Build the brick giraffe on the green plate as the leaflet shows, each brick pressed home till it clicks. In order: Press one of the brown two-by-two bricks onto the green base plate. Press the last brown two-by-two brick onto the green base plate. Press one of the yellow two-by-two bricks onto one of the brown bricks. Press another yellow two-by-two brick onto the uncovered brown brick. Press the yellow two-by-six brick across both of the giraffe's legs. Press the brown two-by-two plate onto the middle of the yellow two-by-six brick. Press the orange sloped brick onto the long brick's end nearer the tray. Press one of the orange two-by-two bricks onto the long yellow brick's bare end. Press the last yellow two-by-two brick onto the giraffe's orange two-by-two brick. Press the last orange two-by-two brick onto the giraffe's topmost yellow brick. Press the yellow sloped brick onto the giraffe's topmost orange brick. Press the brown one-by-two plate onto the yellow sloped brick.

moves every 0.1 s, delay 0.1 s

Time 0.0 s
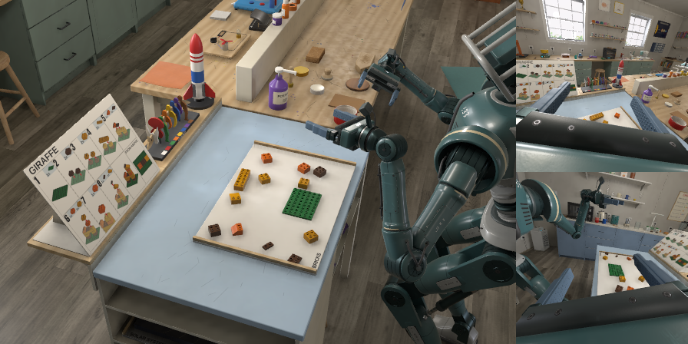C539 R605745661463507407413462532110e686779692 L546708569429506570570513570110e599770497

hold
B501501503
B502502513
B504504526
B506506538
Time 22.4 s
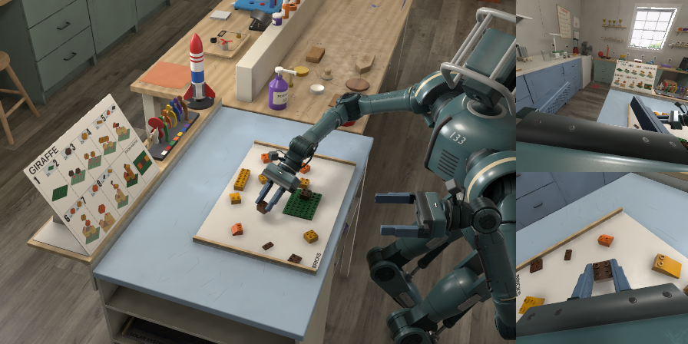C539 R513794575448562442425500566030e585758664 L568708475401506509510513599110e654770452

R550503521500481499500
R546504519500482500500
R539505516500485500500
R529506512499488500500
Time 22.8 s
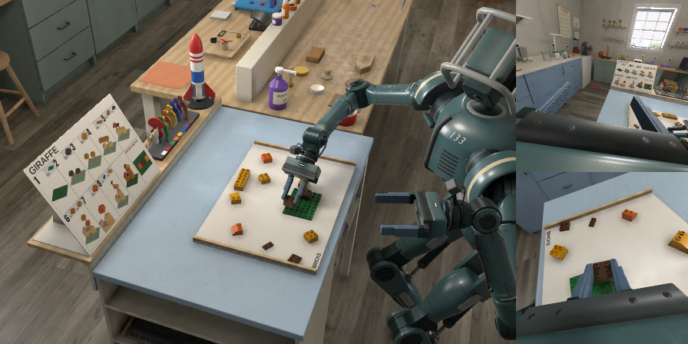C539 R534796584465563430411500545030e596755681 L568708475401506509510513599110e654770452

R519506507499491500500
R511506503500494500500
hold
hold
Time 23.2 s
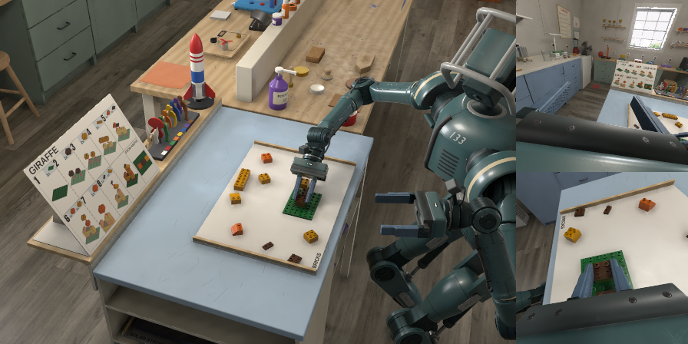C539 R541798586473562426406500534030e601754686 L568708475401506509510513599110e654770452

hold
R498501496
R497501492
R497502491
R498503493
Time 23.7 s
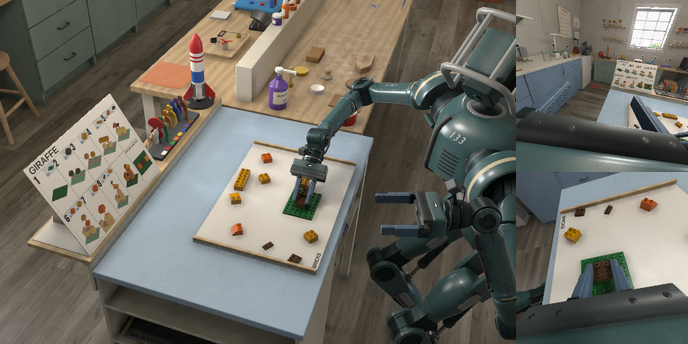C539 R540798585473562426406500534030e600755684 L568708475401506509510513599110e654770452

R499504497
R499503499
R499501499
R499501498500500499500
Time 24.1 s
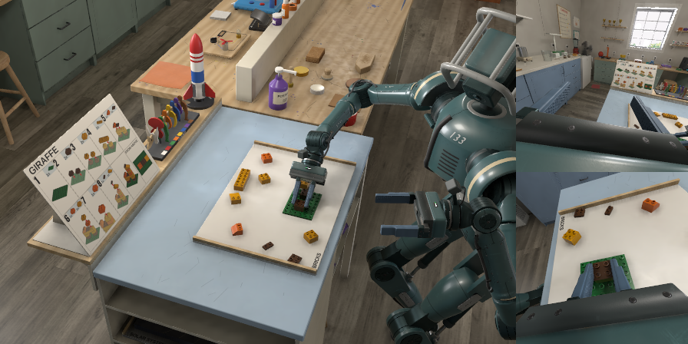C539 R540799583473562426406500535030e599756683 L568708475401506509510513599110e654770452

R500501498
R501501499
R501501501
R500501502
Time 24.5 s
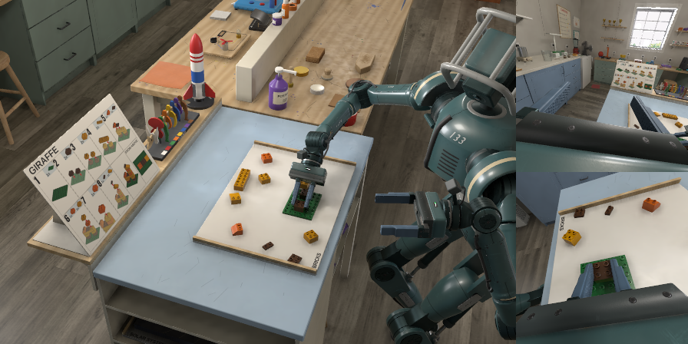C539 R540800582474562426406501535030e598756682 L568708475401506509510513599110e654770452

R500505502
R499509500501500500500
R499512500
R499513500502500499500
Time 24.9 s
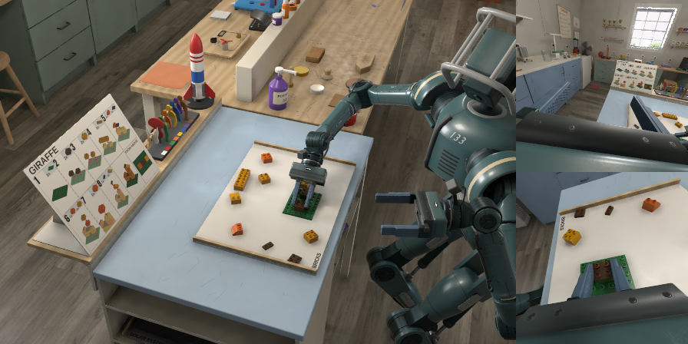C539 R540800583473562426406501534030e599757683 L568708475401506509510513599110e654770452

hold
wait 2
R500507501501500499500
R500503501501500500500
R499502500500500500500
